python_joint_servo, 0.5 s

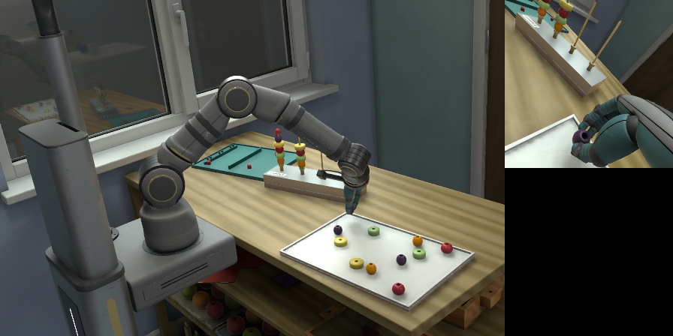R joints 27 43 -10 90 58 55 -96, 505 -162 55, -10 18 -98, 89 46 0, 16, tips 13 25 105, 20 54 105, 5 53 105. Torso joints 529. Base. Camera -477 -1148 746, 53 76 -37, 79 -61 -12
arm.servo_j([0.466, 0.749, -0.176, 1.568, 1.021, 0.955, -1.672])
arm.gripper.move(0.016)
arm.move_thumb(0.013, 0.025, 0.105)
arm.move_index(0.020, 0.054, 0.105)
arm.move_middle(0.005, 0.053, 0.105)
torso.move(0.529)
base.move(0.000, 0.000, 0.000)

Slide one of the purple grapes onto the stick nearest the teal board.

arm.servo_j([0.252, 0.516, -0.165, 1.636, 0.924, 0.909, -1.357])
arm.gripper.move(0.001)
arm.move_thumb(0.014, 0.038, 0.100)
arm.move_index(0.019, 0.047, 0.103)
arm.move_middle(0.005, 0.047, 0.103)
